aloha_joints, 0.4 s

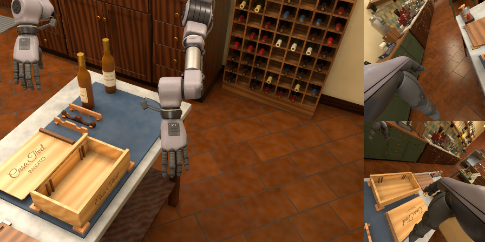R joints -47 56 127 8 -40 50, 310 -401 352, 0 0 -100, 100 0 0, 96, tips 15 -12 123, 26 105 124, 5 106 125, -16 106 122, -40 102 103. L joints 29 -13 50 161 44 -168, 617 15 241, 0 0 -100, -100 0 0, 96, tips 15 12 123, 26 -105 124, 5 -106 125, -16 -106 122, -40 -102 103. Torso joints 762. Base. Camera 1385 -65 1115, -73 11 -68, 11 99 5
[0.506, -0.235, 0.875, 2.803, 0.760, -2.924, 1.00, 0.015, 0.012, 0.123, 0.026, -0.105, 0.124, 0.005, -0.106, 0.125, -0.016, -0.106, 0.122, -0.040, -0.102, 0.103, -0.820, 0.982, 2.211, 0.137, -0.705, 0.874, 1.00, 0.015, -0.012, 0.123, 0.026, 0.105, 0.124, 0.005, 0.106, 0.125, -0.016, 0.106, 0.122, -0.040, 0.102, 0.103, 0.762, 0.000, 0.000, 0.000]

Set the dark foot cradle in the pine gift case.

[0.507, -0.236, 0.873, 2.799, 0.761, -2.922, 1.00, 0.015, 0.012, 0.123, 0.026, -0.105, 0.124, 0.005, -0.106, 0.125, -0.016, -0.106, 0.122, -0.040, -0.102, 0.103, -0.823, 0.986, 2.209, 0.133, -0.700, 0.882, 1.00, 0.015, -0.012, 0.123, 0.026, 0.105, 0.124, 0.005, 0.106, 0.125, -0.016, 0.106, 0.122, -0.040, 0.102, 0.103, 0.762, 0.033, -0.042, 0.247]
